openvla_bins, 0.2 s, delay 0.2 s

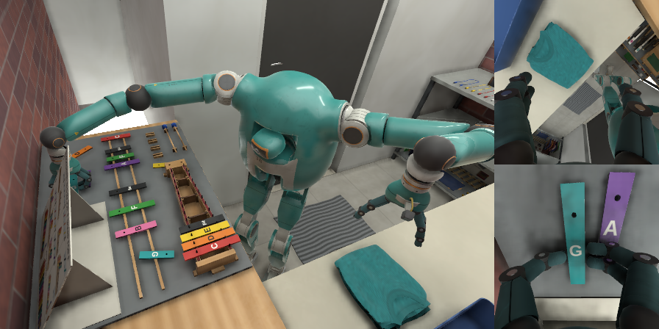R -637 90 1070, -11 74 66, 90 -21 39, 27, tips 0 -23 130, 12 21 131, -12 21 131. L 356 155 733, -8 76 65, -89 -35 30, 126, tips 0 75 145, 12 -74 147, -12 -74 147. Base. Camera 1646, 8 -76 -65

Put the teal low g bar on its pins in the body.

128 128 128 128 128 128 31 128 131 128 128 126 128 128 126 128 128 128 128 128 128 128 255 128 128 128 128 128 128 128 128 128 128 128 128
